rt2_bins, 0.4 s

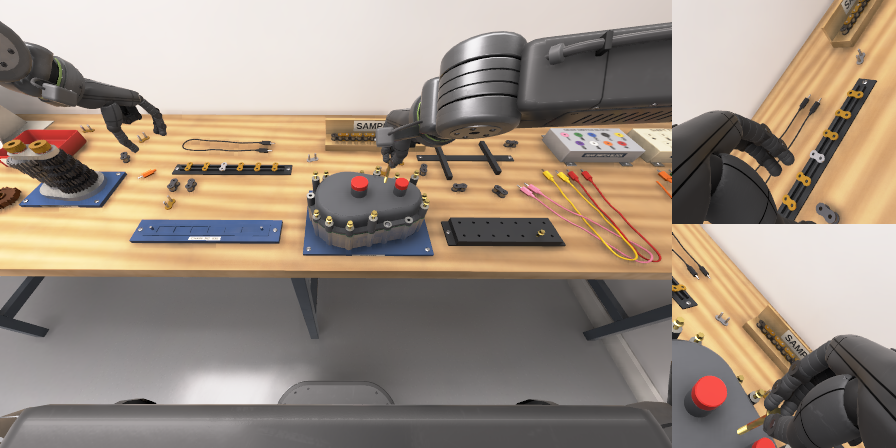R 470 -94 1078, 11 2 -99, 98 18 12, 1, tips 13 33 104, 20 47 105, 5 47 105, -9 35 50, -18 34 45. L 543 362 1071, 0 -1 -100, -92 39 0, 46, tips 13 -10 104, 20 -69 105, 5 -68 105, -8 -34 55, -18 -33 50. Base. Head 0 53. Camera 128 1 1349, 60 0 -80, 0 -100 0

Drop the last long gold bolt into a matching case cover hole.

0 134 193 121 128 128 128 255 128 128 128 128 128 128 128 128 128 128 128 128 128 128 128 128 128 128 128 128 128 108 128 128 128 128 128 128 128 128 128 128 128 128 128 128 128 128 128 128 128 128
